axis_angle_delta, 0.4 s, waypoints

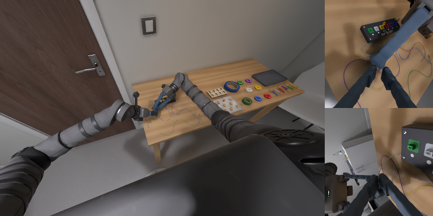R 490 -115 54, -33 82 -47, 1 -49 -87, 1. L 462 -101 49, 24 -62 -74, -61 -69 38, 12. Camera 89 -25 618, 56 -20 -80, -33 -94 0

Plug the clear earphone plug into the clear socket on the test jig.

right position: 2.2 -1.5 1.0; rotation: 0.01 -0.90 0.43 17.3; gripper: 0.0
left position: -1.5 4.6 2.8; rotation: -0.72 -0.31 0.62 0.1
